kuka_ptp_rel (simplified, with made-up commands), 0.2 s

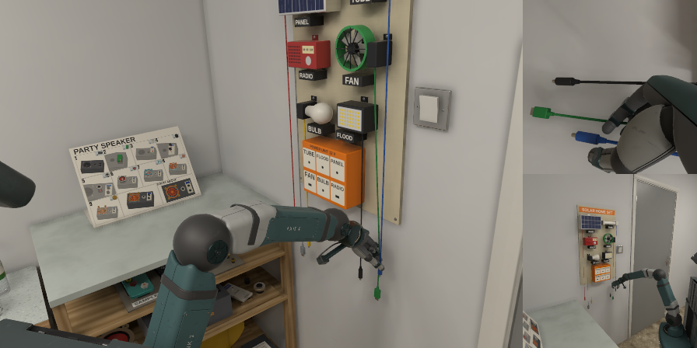R joints 32 18 95 16 -53, 597 -357 828, 8 -62 -78, 99 14 0, 11, tips 15 28 124, 15 65 125, 6 44 74. Torso joints 309. Base. Camera -365 -377 1454, 88 30 -36, 30 -95 -7

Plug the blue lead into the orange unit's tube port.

; hold
